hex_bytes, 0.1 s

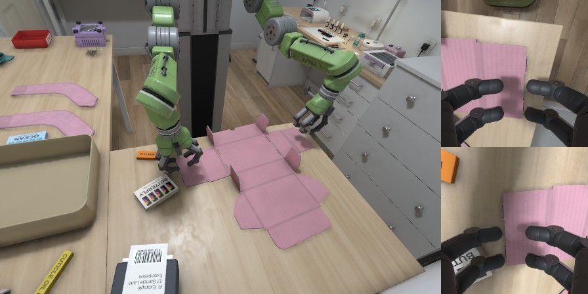R -74 530 437, 16 98 8, 90 -18 40, 24, tips 18 -20 131, 18 20 131, -18 20 131, -18 -20 131. L 366 530 635, -17 98 -6, 90 18 41, 24, tips 18 20 130, 18 -20 130, -18 -20 130, -18 20 131. Base. Camera 566, 6 71 70, 100 -8 0

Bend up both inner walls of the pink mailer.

800800800800800800CE58008008008008008008008008008008008007FE7FB802800800800CF2800800800800800800800800800800800800800800800
